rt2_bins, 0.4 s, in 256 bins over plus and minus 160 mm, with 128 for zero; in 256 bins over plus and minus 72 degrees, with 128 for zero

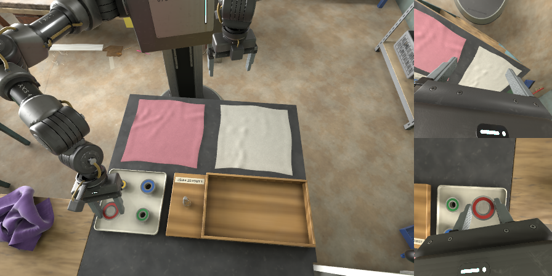R 701 -319 47, 47 0 -88, -1 -100 0, 50. L 373 104 192, 0 0 -100, 0 100 0, 110. Camera 859 -79 718, -44 11 -89, 21 98 1

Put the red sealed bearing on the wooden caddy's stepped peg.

0 132 166 178 128 128 128 162 128 128 128 128 128 128 0
